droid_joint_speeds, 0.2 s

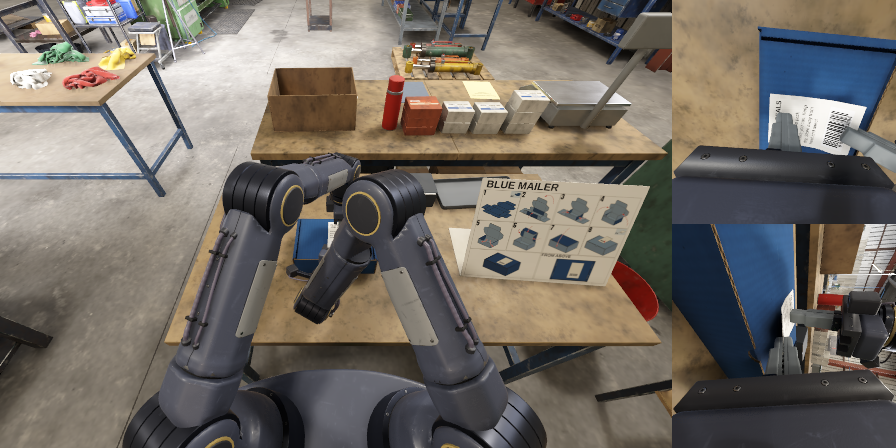R joints -37 68 4 113 61 -81 -116, 496 -12 98, 90 -27 -33, 34 0 94, 0. L joints -31 66 -16 61 -6 60 -65, 584 -19 93, 3 0 -100, -100 1 -3, 0. Torso joints 528. Base. Head 0 50. Camera 50 0 737, 64 0 -77, 0 -100 0

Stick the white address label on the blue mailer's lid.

[0.00, 0.00, 0.00, 0.00, 0.00, 0.00, 0.00, 0.87, 0.00, 0.01, 0.00, 0.01, 0.00, -0.02, 0.00, 1.00, -0.001, 0.000, 0.000, 0.00, 0.00, 0.00]
